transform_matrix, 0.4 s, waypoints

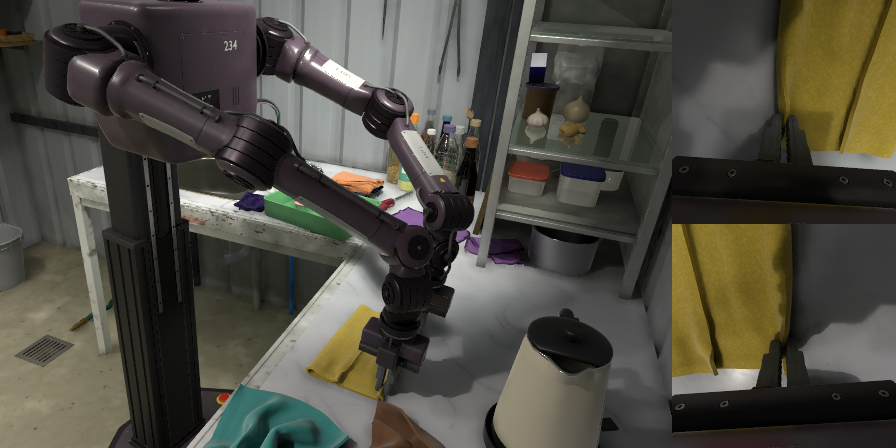R 543 -23 15, -10 -1 -99, 99 14 -10, 5. L 519 161 15, -11 -1 -99, -98 -14 11, 6. Camera 836 -714 676, -47 78 -42, 85 53 5
right matrix: -0.139 0.985 -0.101 0.543 0.990 0.138 -0.013 -0.023 0.002 -0.102 -0.995 0.015; gripper: 0.005
left matrix: 0.143 -0.984 -0.108 0.519 -0.990 -0.143 -0.011 0.161 -0.004 0.108 -0.994 0.015; gripper: 0.006

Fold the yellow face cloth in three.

right matrix: -0.139 0.985 -0.102 0.540 0.990 0.139 -0.012 -0.023 0.002 -0.102 -0.995 0.016; gripper: 0.006
left matrix: 0.144 -0.984 -0.107 0.517 -0.989 -0.144 -0.010 0.161 -0.006 0.107 -0.994 0.015
